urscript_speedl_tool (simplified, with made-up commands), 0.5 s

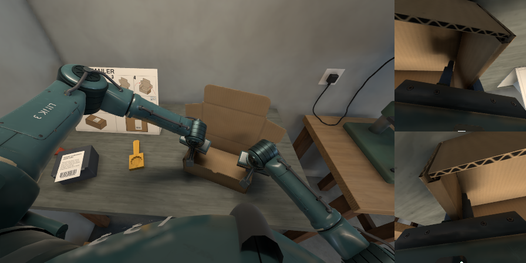R 208 564 340, 13 94 32, -92 0 39, 9. L -10 553 437, -3 91 42, -90 -20 38, 30. Base. Head 15 46. Camera 588, 0 72 70, 100 0 0

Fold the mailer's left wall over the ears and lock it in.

right: speedl(in_tool([0.000, 0.000, 0.000, 0.00, 0.00, 0.00]), a=5)
right: rq_move(238)
left: speedl(in_tool([-0.001, 0.010, -0.005, 0.07, -0.01, -0.03]), a=5)
left: rq_move(255)
set_base([0.000, 0.000, 0.000])
set_head([0.00, 0.00])
